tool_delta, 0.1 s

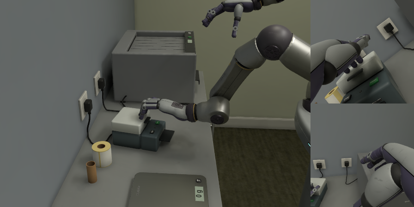R 245 288 1233, -51 78 -37, -80 -27 53, 106, tips 16 -12 136, 28 115 137, 6 116 138, -18 116 134. L -13 583 1022, -62 76 19, 73 65 -23, 0, tips 71 -105 88, 27 -98 126, 5 -103 133, -16 -96 127. Camera 658, 0 44 90, 100 1 0

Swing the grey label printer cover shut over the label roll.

R500500500 L499485474501500500500t500500500i500500500m500502500r500500500
